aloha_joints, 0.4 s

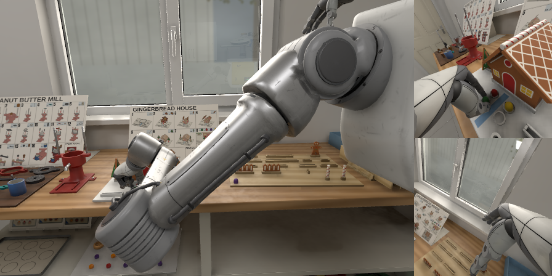R joints 97 57 -41 109 -103 93 -106, 539 -53 1395, 17 28 -94, 98 4 19, 104, tips 9 -10 133, 25 112 135, 7 113 135, -11 113 131. L joints -9 51 0 107 17 -65 85, 514 612 878, 30 -14 -94, -49 -87 -2, 7, tips 16 -34 134, 17 -65 136, 7 -49 68, -11 -46 60. Torso joints 789. Base. Camera -309 477 1281, 95 -15 -27, -16 -99 -2
[-0.164, 0.884, 0.006, 1.876, 0.288, -1.137, 1.476, 0.06, 0.016, -0.034, 0.134, 0.017, -0.065, 0.136, 0.007, -0.049, 0.068, -0.011, -0.046, 0.060, 1.695, 1.002, -0.718, 1.906, -1.798, 1.621, -1.853, 1.00, 0.009, -0.010, 0.133, 0.025, 0.112, 0.135, 0.007, 0.113, 0.135, -0.011, 0.113, 0.131, 0.789, 0.000, 0.000, 0.000]

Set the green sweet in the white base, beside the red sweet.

[-0.167, 0.884, 0.008, 1.879, 0.289, -1.137, 1.476, 0.17, 0.015, -0.026, 0.134, 0.016, -0.076, 0.136, 0.007, -0.050, 0.072, -0.011, -0.044, 0.065, 1.695, 1.002, -0.718, 1.906, -1.798, 1.622, -1.852, 1.00, 0.009, -0.010, 0.133, 0.025, 0.112, 0.135, 0.007, 0.113, 0.135, -0.011, 0.113, 0.131, 0.789, 0.000, 0.000, 0.000]
